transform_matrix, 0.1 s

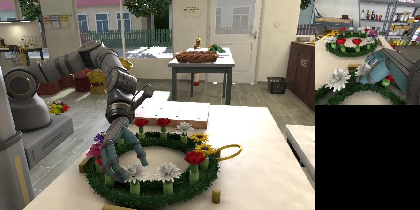R -259 -473 48, -33 -57 -76, -87 49 1, 48, tips 13 8 104, 18 68 105, 3 69 105. Base. Camera -664 -597 317, 94 16 -31, 16 -99 -3
matrix: -0.368 -0.871 -0.326 -0.259 -0.660 0.492 -0.568 -0.473 0.655 0.006 -0.755 0.048; gripper: 0.048; thumb: 0.013 0.008 0.104; index: 0.018 0.068 0.105; middle: 0.003 0.069 0.105
base: 0.000 0.000 0.000

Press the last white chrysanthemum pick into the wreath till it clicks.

matrix: -0.369 -0.872 -0.323 -0.259 -0.658 0.490 -0.572 -0.473 0.656 0.001 -0.754 0.047; gripper: 0.035; thumb: 0.014 0.008 0.104; index: 0.018 0.067 0.105; middle: 0.003 0.068 0.105
